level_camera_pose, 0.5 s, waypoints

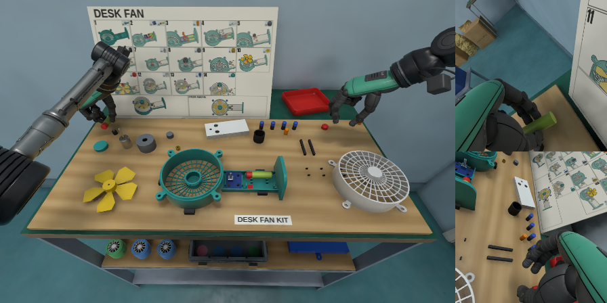R 310 349 419, 0 100 0, -89 0 45, 24, tips 15 27 125, 24 66 126, 6 66 125, -10 40 66, -22 39 60. L -377 412 499, 0 100 1, 100 0 -3, 12, tips 15 -33 124, 23 -60 126, 7 -60 125, -10 -40 62, -21 -40 56. Base. Head 0 40. Camera 468, 0 75 66, 100 0 0
R578587355500600500411500545024t500500500i500500500m500500500r500500500l500500500 L406603375500600501600500497012t500500500i500500500m500500500r500500500l500500500 B500500500 E500500

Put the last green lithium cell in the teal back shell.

Rm500500499l500500499 L427588364500600501595500469000t502480493i498510496m499508496r500500496l500499496
